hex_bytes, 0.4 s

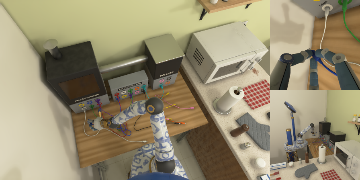R -340 1195 396, -75 64 19, 61 77 -17, 10, tips 0 -16 147, 11 2 146, -11 3 146. Base. Camera 1335, -1 87 49, 100 1 0

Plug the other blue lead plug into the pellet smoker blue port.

9497348677F0AB2A43FFF800800800800800800800800800800800800
